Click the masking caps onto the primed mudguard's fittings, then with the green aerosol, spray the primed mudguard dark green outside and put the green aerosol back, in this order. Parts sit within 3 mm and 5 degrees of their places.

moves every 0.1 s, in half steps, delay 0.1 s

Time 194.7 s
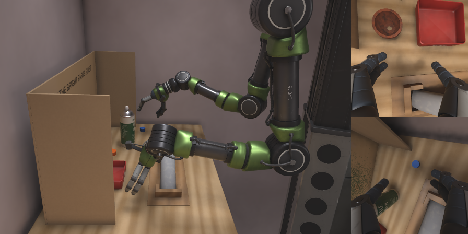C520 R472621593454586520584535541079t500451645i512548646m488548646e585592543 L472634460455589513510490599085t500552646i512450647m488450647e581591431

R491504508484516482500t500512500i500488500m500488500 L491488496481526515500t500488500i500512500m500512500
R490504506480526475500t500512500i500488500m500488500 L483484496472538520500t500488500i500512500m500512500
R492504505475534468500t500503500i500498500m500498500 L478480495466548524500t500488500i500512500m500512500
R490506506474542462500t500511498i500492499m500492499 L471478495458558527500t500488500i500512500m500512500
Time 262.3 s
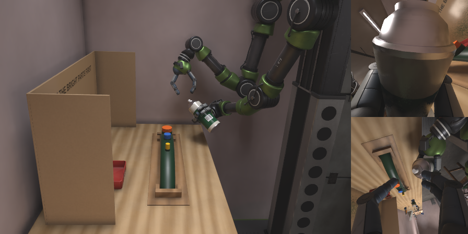C520 R513592590514588454598482496050t500466645i512533646m488533647e590591615 L532611564462457418434574492002t500511642i512492643m488493642e599586538

R460458445497504525500 L517544489509570477500
R463450412496508535500 L506544480514574465500
R466438389492512548500 L495538473518574453500
R468426378488514555500 L488526470522570446500
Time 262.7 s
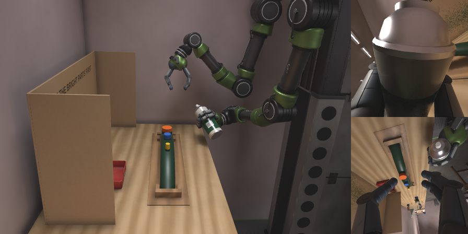C520 R505584580498588453600498492050t500466645i512533646m488533647e588591612 L533620563426470440448583522002t500511642i512492643m488493642e612593512

R471410383482514561500 L485508476528566442500
R476396395477514564500 L487490487536562444500
R481382413472514568500 L492468503545556451500
R486370429469514571500 L496448517550552459500
